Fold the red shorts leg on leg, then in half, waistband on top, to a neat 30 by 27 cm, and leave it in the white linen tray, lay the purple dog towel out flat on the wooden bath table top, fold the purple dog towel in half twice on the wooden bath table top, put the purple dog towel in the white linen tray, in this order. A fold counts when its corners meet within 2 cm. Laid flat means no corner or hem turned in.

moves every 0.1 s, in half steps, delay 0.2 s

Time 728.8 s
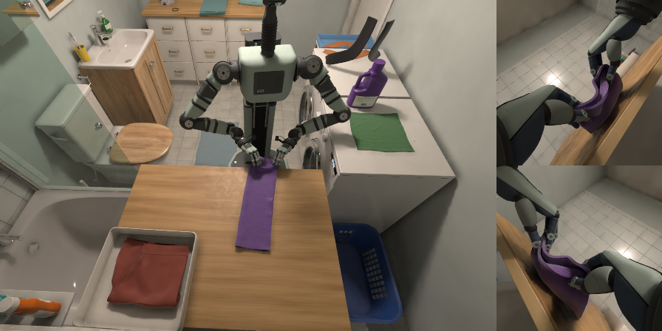C555 R512736421536568436534426441000t514535605i517549606m505547606r490540603e423708470 L535738424461565435534576555000t515465606i519453607m503456606r489462602e626709483

R493454473517496510500 L495440467521504486500
R495452469517496510500 L495442465519502486500e516430457
R495454467517498512500 L495444465517502488500e512424459
R495458467517498512500 L498448464517502490500e506416456
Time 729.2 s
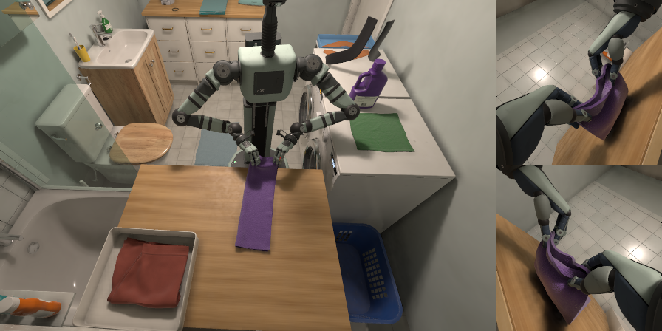C555 R511726414533577446540437434000t515535605i517549606m505546606r490540603e417696465 L534726417466577447542563565000t515465606i519453607m503456606r489462602e630696474

R495458465517498510500 L498454464517502490500e498414456
R495462465517498510500e498400464 L498458464517500488500m502515491e486420454
R494464463517500512500e512400457 L498460462517500490500
R492466459517500512500e520416462 L498464462517500490500
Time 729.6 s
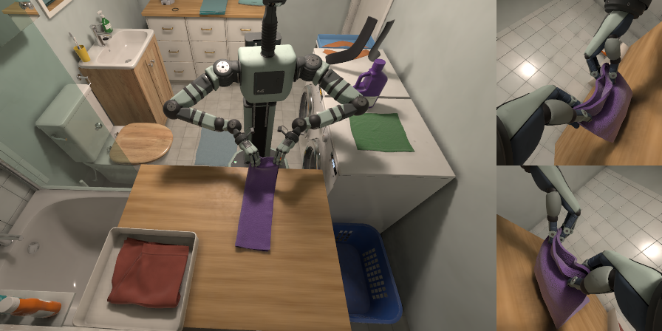C555 R510717407527586456546448427000t515535605i517549605m505546606r490540603e414676458 L533716408472586457547551572000t515465606i519453607m503457606r489462602e630678464

R496470463515500510500e523438468 L499470466515500489500
R497478474511500507500 L500478476511500493500
R497484486508500505500 L501486486507500495500
R498492496 L502494496
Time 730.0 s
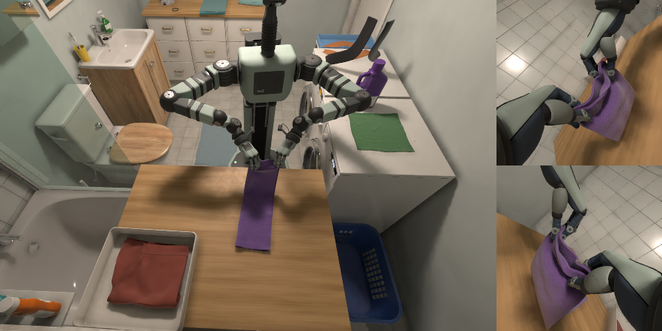C555 R509711399522591465548458423000t515535605i517549605m505546606r490540603e417664453 L533710401477591465550542576000t515465606i519453607m503457606r489462602e625668458

hold
hold
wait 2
B505500498
B515501492
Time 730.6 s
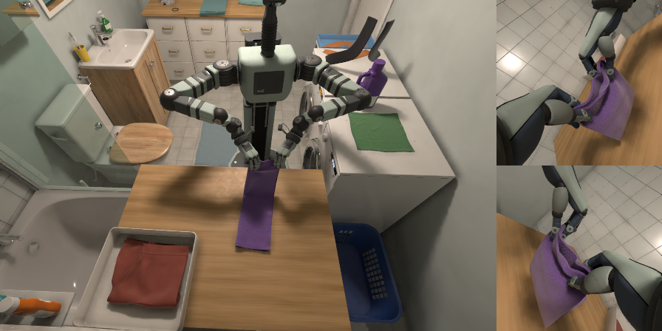C555 R509710398521592467549461422000t515535605i517549605m505546606r490540603e419661451 L533708399479592467551540577000t515465606i519453607m503457606r489462602e623665457

L502504498502500500500 B526502486
B536502481
B543502478
B545503476
